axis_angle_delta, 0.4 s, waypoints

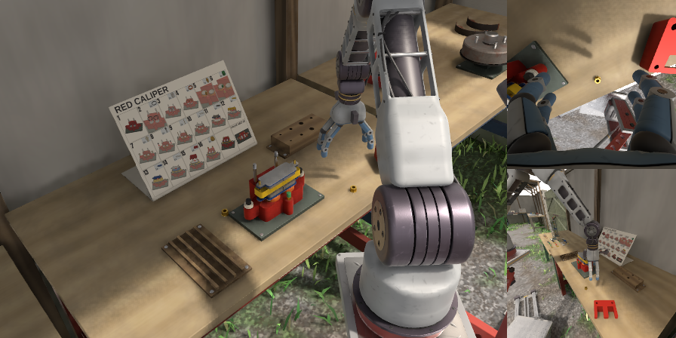R 204 -601 957, 1 0 -100, -97 -24 -1, 122, tips 18 -69 146, 18 69 146, -18 69 147, -18 -69 147. Base. Camera 420 529 1752, 4 -79 -61, -100 -1 -5

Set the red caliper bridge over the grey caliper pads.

position: -7.0 -4.1 -3.0; rotation: 0.00 0.01 -1.00 42.9; gripper: 12.2; thumb: 0.0 0.0 0.0; index: 0.0 -0.1 0.0; middle: 0.0 -0.1 0.0; ring: 0.0 0.0 0.0
base: 0.0 0.0 0.0
